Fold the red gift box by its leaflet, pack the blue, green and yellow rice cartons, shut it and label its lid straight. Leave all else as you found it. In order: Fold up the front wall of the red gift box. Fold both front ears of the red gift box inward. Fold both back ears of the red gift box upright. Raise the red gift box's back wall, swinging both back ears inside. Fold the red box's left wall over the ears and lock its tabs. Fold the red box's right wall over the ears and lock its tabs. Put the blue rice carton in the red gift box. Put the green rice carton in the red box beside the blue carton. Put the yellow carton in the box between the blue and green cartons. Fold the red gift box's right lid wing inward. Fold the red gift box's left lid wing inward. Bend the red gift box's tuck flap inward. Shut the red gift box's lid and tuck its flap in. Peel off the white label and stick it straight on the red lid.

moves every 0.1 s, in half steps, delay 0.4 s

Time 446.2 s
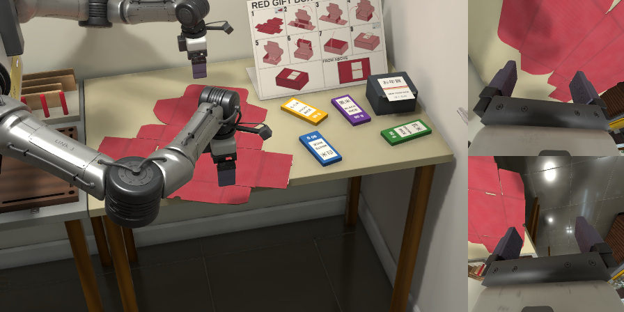C540 R489752549500600500520500402094e452700477 L467760671500600500520500402094e393727702

Re496474505 Le494468492
Re496474505 Le494468492
Re496474505 Le496470491
Re498476507 Le496470491
Re496476508 Le497470492
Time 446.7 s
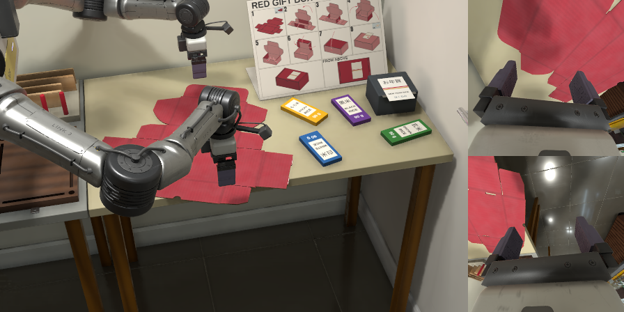C540 R489752549500600500520500402094e451694478 L467760671500600500520500402094e391720700

Re496476508 L500500500e497470490
Re496476508 Le497470490
Re496476508 Le497470490
Re497476510 Le499470488
Re496476511 Le499470488
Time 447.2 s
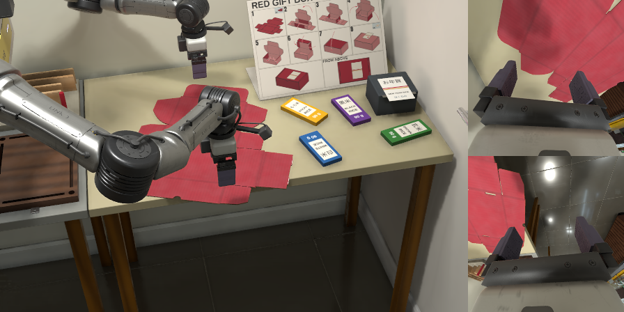C540 R489752549500600500520500402094e450687480 L467760671500600500520500402094e390712698

Re496476511 Le499470488
Re496476511 Le500470487
Re496476511 Le500470487
Re496476511 Le502470486
Re495478514 Le502470486
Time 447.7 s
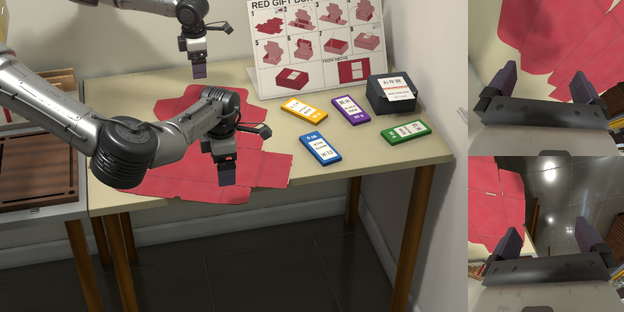C540 R489752549500600500520500402094e449682482 L467760671500600500520500402094e390705695

Re495478514 L500500500e504470485
Re495476514 Le504470485
Re495478514 Le504470485
Re495478514 Le504470485
Re494478515 Le504470482
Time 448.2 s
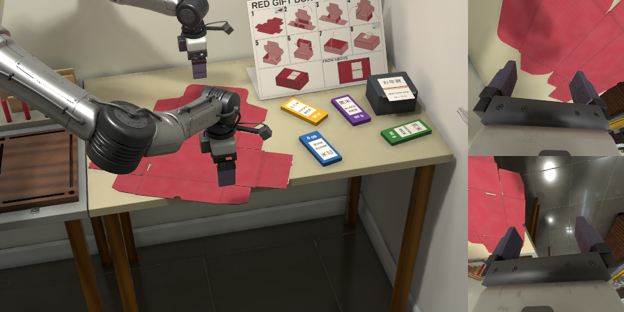C540 R489752549500600500520500402094e448676485 L467760671500600500520500402094e390698692

Re495476516 Le506468481
Re495478516 Le506468481
Re495482514 Le505474484
Re497484512 Le505478486
Re496486511 L500498500e505480486
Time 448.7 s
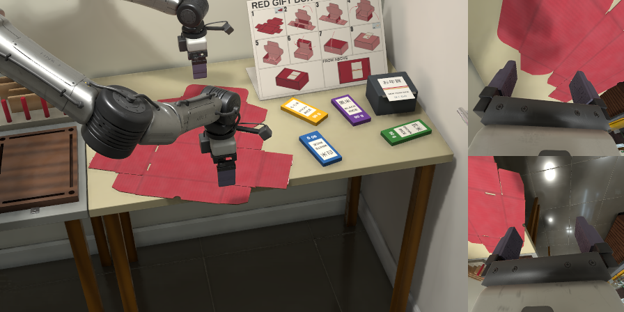C540 R489752549500600500520500402094e447670489 L467760671500600500520500402094e391690687

Re496486511 Le506480488
R500498500e497488510 Le504484489
Re498490507 Le504486489
Re498492507 Le504488492
Re498492507 Le504488492
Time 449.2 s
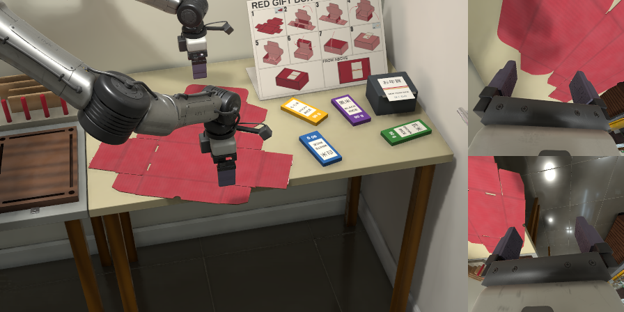C540 R489752549500600500520500402094e446666493 L467760671500600500520500402094e393683683

R500498500 L500498500
Re498494504 Le502492496
hold
hold
hold
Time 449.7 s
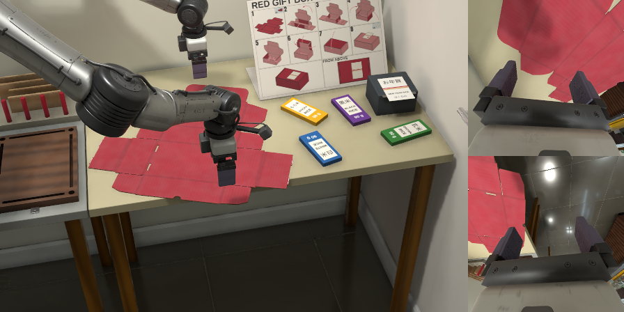C540 R489752549500600500520500402094e445663495 L467760671500600500520500402094e394679680

hold
hold
R475500504500506500460 L486500488501494502460
R445502506500512500460 L468500474501490502460
R406508508500518500460 L445502459501484504460
R384508512500522500460 L431502451502478506460
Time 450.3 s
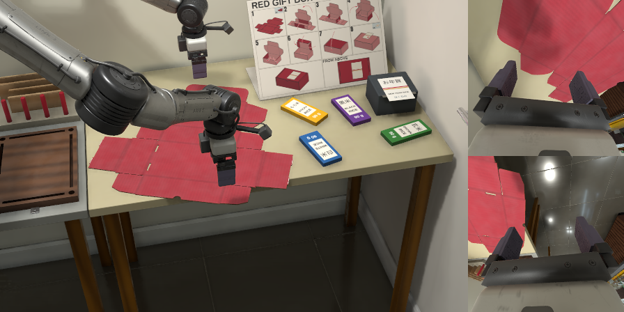C540 R489752549500600500520500402094e445663496 L467760671500600500520500402094e394678680

R372508515500524500460e468518464 L427502442502476506460
R374506514500524500460e467520472 L426504441502476506460
R374508514501526502460e462526476 L427504442502474506460
R371508514501526502460e458534481 L427502442502474506460
R371508514500526500460e455538486 L426502441502476506460
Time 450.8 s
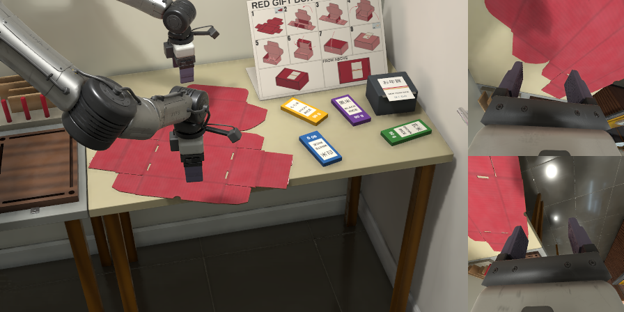C540 R468753552500600500506500400068e440665489 L456760662497600501533502406070e386682682

R374508514500524500464e451540491 L426502441502476506461
R374508514500524503500e450542497 L427502442502476506500
R372508515500526503500e446544501 L429502441502476506500
R372508515500526500500e441546504 L429502441502476506500
R374506514500526500500e435546506 L426502441504476505500
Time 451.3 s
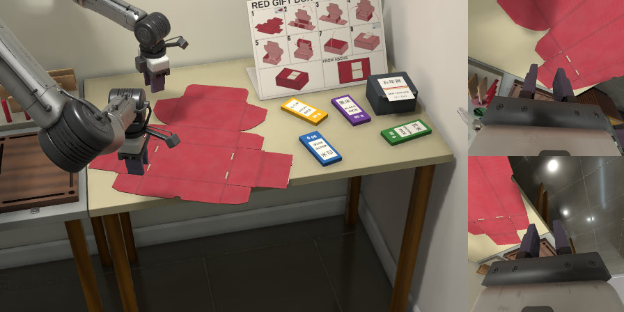C540 R435755556501600500483500401023e430673483 L436761647491600502553506415025e373687682

R374506514500524500500e432546509 L426504441504474505500
R374508514500524500500e427544512 L426504441502474506500
R371508514500526500500e422542516 L427502442501476504500
R371508514500526500500e418540516 L427502442502476506500
R372508515500524500500e414536519 L427502439502476506500
